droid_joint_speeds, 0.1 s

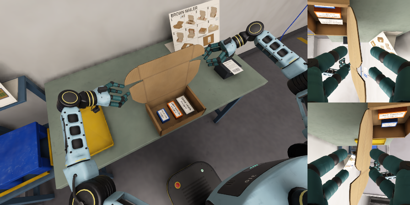R joints 81 51 -68 62 131 -78 -161, 608 -232 1046, 19 83 -53, -98 20 -4, 31, tips 19 -24 131, 19 24 131, -19 24 131, -19 -24 131. L joints 82 49 -67 58 131 -82 -164, 608 236 1046, 16 -84 -53, 99 17 3, 32, tips 18 24 131, 19 -24 131, -19 -24 131, -19 24 131. Torso joints 643. Base. Camera 226 251 1561, 46 -20 -87, -44 -90 -3

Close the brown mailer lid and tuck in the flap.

[-0.07, -0.08, -0.01, 0.04, -0.04, 0.13, 0.02, 0.78, 0.000, 0.021, 0.000, 0.000, -0.020, 0.000, 0.000, -0.024, 0.000, 0.000, 0.020, 0.000, -0.09, -0.06, 0.00, 0.10, -0.03, 0.16, 0.04, 0.80, 0.000, -0.025, 0.000, 0.000, 0.031, 0.000, 0.000, 0.026, 0.000, 0.000, -0.027, 0.000, 0.000, 0.000, 0.000, 0.00]
